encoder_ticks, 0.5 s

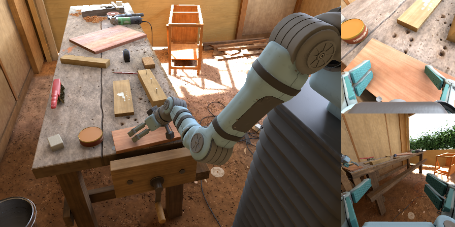R joints -15 34 67 -32 59 -121, 354 -297 871, 76 64 -7, 63 -77 -11, 120. L joints 1 28 84 0 -54 40, 427 465 806, 51 41 -76, 56 -82 -6, 120. Torso joints 412. Camera -325 556 1449, 77 -21 -60, -25 -97 0
1875,2435,2807,1684,2725,670,120,2063,2364,3002,2050,1429,2505,120,412

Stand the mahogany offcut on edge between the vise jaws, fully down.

1874,2435,2813,1681,2719,673,120,1852,2439,3167,2062,1454,2604,120,411
